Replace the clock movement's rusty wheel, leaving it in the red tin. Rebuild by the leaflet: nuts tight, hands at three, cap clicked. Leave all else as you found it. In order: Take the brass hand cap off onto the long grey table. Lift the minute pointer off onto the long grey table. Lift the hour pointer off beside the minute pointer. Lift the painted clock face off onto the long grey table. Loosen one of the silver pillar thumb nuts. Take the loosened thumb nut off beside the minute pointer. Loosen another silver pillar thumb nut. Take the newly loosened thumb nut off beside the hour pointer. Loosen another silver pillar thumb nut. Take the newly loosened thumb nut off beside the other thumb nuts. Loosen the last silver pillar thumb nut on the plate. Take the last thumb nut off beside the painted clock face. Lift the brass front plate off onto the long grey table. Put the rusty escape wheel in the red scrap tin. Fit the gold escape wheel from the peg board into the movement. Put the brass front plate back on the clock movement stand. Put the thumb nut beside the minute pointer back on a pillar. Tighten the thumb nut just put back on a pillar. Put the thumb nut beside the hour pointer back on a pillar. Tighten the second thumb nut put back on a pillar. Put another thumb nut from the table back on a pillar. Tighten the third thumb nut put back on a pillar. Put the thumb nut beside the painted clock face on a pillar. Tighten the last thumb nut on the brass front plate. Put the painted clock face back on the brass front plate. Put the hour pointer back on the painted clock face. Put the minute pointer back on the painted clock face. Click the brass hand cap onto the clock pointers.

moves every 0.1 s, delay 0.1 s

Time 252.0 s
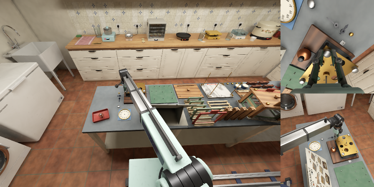C548 R466695444500600500453500588023e475636420 E498548

R500500500500573500500
R500500500500571500500
R500500500500563500500
R500500500500553500500
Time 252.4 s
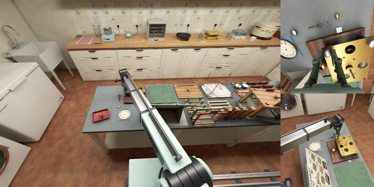C548 R466695444500600500528500596023e475636421 E498548

R500500500500542500500
R500500500500532500510
R500500500500519500508
hold
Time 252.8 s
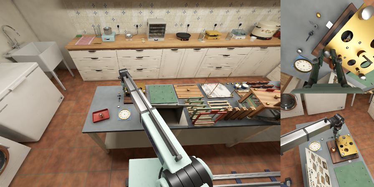C548 R466695444500600500577500564023e475636421 E498548

hold
R500500500500496500500
R500500500500475500500
R500500500500452500500
